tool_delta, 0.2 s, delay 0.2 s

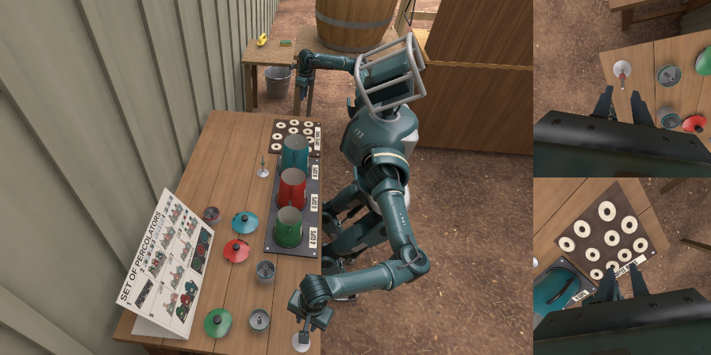R 190 883 1430, 1 100 0, 50 -1 87, 26. L 115 937 327, -1 100 0, -86 0 52, 32. Base. Camera 1103, 0 72 69, 100 0 0

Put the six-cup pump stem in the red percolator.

R500500500 L500500523500500500500 B500500500
